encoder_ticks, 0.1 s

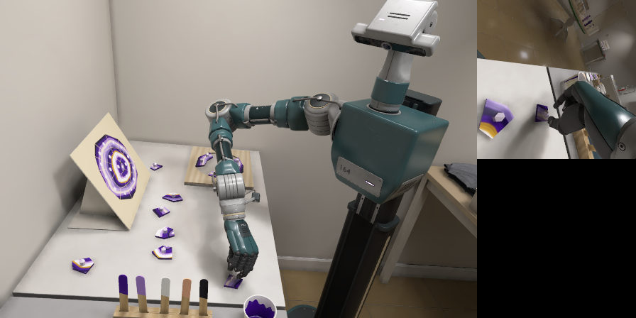R joints 57 62 -87 124 71 -38 -41, 393 -77 849, 30 3 -95, -9 100 0, 9, tips 15 29 125, 15 64 125, 6 43 74, -10 40 66, -22 39 59. Torso joints 715. Base. Camera 805 391 1512, -55 -69 -47, -81 58 10
2695,2753,1059,3462,2852,1618,1578,9,15,29,125,15,64,125,6,43,74,-10,40,66,-22,39,59,715,0,0,2048

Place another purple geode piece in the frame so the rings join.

2682,2747,1055,3449,2838,1630,1581,7,15,32,125,15,62,125,6,43,74,-10,40,65,-21,40,59,715,0,0,2048
